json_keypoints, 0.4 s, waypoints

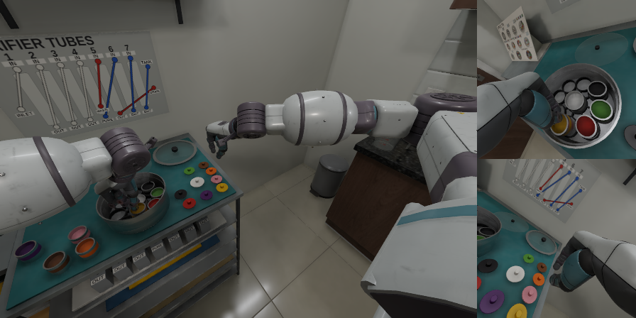R 693 -359 1000, 24 0 -97, 97 -2 24, 3, tips 21 41 153, 24 75 155, 8 54 93. L 696 -28 941, -9 -7 -99, -71 -69 12, 0, tips 21 -48 153, 25 -67 155, 9 -56 79. Base. Camera 196 -55 1420, 60 -50 -62, -64 -77 0
{"right": {"points": [664.1, -359.0, 1116.3, 681.7, -358.9, 997.1, 704.2, -359.4, 1002.6], "thumb": [21.2, 40.9, 153.4], "index": [24.1, 75.1, 155.5], "middle": [8.4, 54.1, 92.8]}, "left": {"points": [706.7, -19.1, 1060.1, 688.7, -34.8, 942.1, 702.9, -20.9, 939.7], "thumb": [21.4, -48.4, 153.0], "index": [25.2, -66.7, 155.2], "middle": [8.8, -55.6, 78.6]}, "base": [0.0, 0.0, 0.000]}

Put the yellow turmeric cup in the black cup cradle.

{"right": {"points": [664.3, -358.9, 1116.5, 682.0, -358.8, 997.2, 704.4, -359.3, 1002.8], "thumb": [21.5, 41.1, 153.4], "index": [24.1, 75.9, 155.5], "middle": [8.4, 53.8, 92.2]}, "left": {"points": [706.4, -18.8, 1033.7, 688.3, -34.6, 915.7, 702.5, -20.8, 913.3], "thumb": [22.8, -58.3, 149.6], "index": [26.7, -56.7, 151.8], "middle": [8.8, -55.6, 78.5]}, "base": [0.1, 0.1, 0.000]}
